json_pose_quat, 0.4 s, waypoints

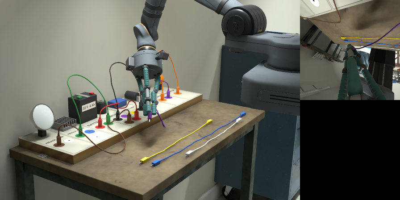R 470 76 116, -36 59 -72, 17 -72 -67, 14. Base. Camera -179 1340 585, 44 -85 -29, -89 -46 1
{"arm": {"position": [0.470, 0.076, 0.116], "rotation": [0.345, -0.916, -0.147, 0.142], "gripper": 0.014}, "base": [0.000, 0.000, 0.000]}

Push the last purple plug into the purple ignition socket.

{"arm": {"position": [0.496, 0.014, 0.141], "rotation": [0.141, -0.957, -0.218, 0.130], "gripper": 0.000}}
